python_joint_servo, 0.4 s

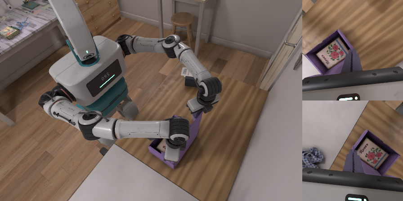R joints 106 0 -107 34 -66 104 6, 570 -90 959, -16 -7 -99, -46 89 1, 2. L joints 106 11 -104 45 -70 104 6, 568 151 961, -15 7 -99, 45 89 0, 2. Torso joints 281. Base. Camera 739 -297 1728, -43 41 -81, 78 62 -10
right.servo_j([1.849, -0.008, -1.865, 0.597, -1.146, 1.811, 0.104])
right.gripper.move(0.002)
left.servo_j([1.858, 0.183, -1.817, 0.781, -1.215, 1.810, 0.105])
left.gripper.move(0.002)
torso.move(0.281)
base.move(0.000, 0.000, 0.000)

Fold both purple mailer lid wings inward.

right.servo_j([1.900, 0.068, -1.918, 0.787, -1.060, 1.699, 0.472])
right.gripper.move(0.003)
left.servo_j([1.875, 0.248, -1.813, 0.919, -1.184, 1.739, 0.457])
left.gripper.move(0.003)
